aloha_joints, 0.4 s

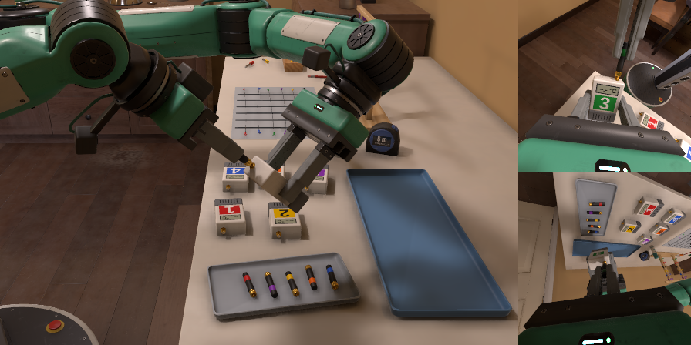R joints 89 -15 -68 57 -92 64 167, 614 344 236, 8 70 -71, -99 13 2, 8. L joints 96 61 -90 71 136 -92 96, 634 406 179, -8 -70 -71, -99 12 1, 49. Torso joints 513. Camera 1109 35 506, -72 52 -46, 58 81 0
[1.676, 1.065, -1.578, 1.233, 2.367, -1.604, 1.677, 0.45, 1.562, -0.257, -1.194, 0.999, -1.605, 1.116, 2.916, 0.07, 0.513]

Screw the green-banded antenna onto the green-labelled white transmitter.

[1.675, 1.065, -1.577, 1.233, 2.370, -1.601, 1.678, 0.36, 1.558, -0.259, -1.192, 0.997, -1.602, 1.111, 2.902, 0.21, 0.513]
